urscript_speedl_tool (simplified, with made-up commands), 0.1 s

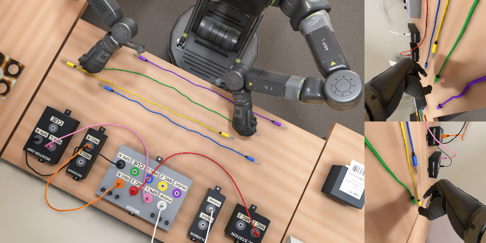R -336 1105 340, -71 67 22, -30 0 -95, 15, tips 15 25 124, 15 68 126, 6 43 74, -10 40 66, -21 39 60. L 262 1105 95, 66 67 -33, 45 0 89, 16, tips 15 -25 124, 15 -68 125, 7 -44 74, -9 -40 66, -21 -39 59. Base. Camera 1150, 1 99 11, 100 -1 0

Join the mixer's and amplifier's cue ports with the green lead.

right: speedl(in_tool([0.024, -0.002, 0.020, 0.00, 0.00, 0.00]), a=5)
right: rq_move(215)
right: set_thumb([0.000, 0.000, 0.000])
right: set_index([-0.006, -0.011, -0.005])
right: set_middle([0.000, 0.000, 0.000])
right: set_ring([0.000, 0.000, 0.000])
right: set_little([0.000, 0.000, 0.000])
left: speedl(in_tool([0.023, -0.002, 0.025, 0.00, 0.00, 0.00]), a=5)
left: rq_move(214)
left: set_thumb([0.000, 0.000, 0.000])
left: set_index([0.000, 0.000, 0.000])
left: set_middle([0.000, 0.000, 0.000])
left: set_ring([0.000, 0.000, 0.000])
left: set_little([0.000, 0.000, 0.000])
set_base([0.000, 0.000, 0.00])
